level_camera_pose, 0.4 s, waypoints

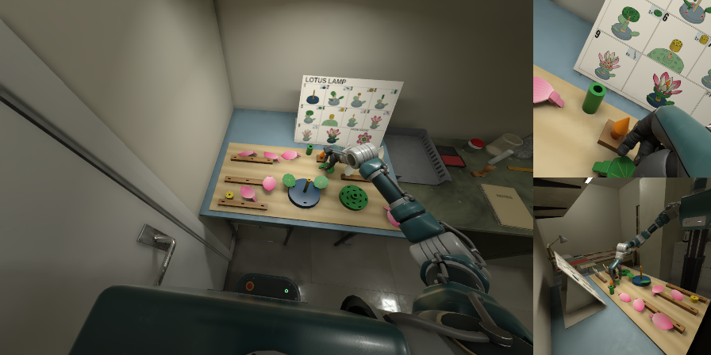R 262 634 471, -20 98 3, 14 0 99, 18, tips 15 23 125, 15 69 126, 6 44 74, -10 40 66, -21 39 60. Base. Head 7 58. Camera 684, 0 85 53, 100 0 0
R566658368480598503514500599018t500500500i500500500m500500500r500500500l500500500 B500500500 E500500

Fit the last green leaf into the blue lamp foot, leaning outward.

R564663368480598503514500599018
